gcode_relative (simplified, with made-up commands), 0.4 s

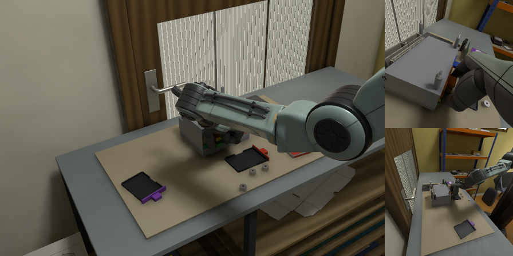R 712 195 55, 33 7 -94, 22 -97 0, 13, tips 18 34 148, 20 80 150, 8 53 84, -13 49 75. Base. Camera -113 491 654, 82 -22 -53, -29 -95 -6

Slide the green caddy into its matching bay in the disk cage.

G91 G1 X-29.8 Y-18.7 Z7.5 A0.0 B0.1 C-1.2 S31.4
M100 (thumb) -1.0 -13.6 0.4
M100 (index) -1.1 13.2 0.0
M100 (middle) 0.1 -0.2 3.0
M100 (ring) 0.0 0.1 4.0
M100 (base) 0.4 0.0 0.0
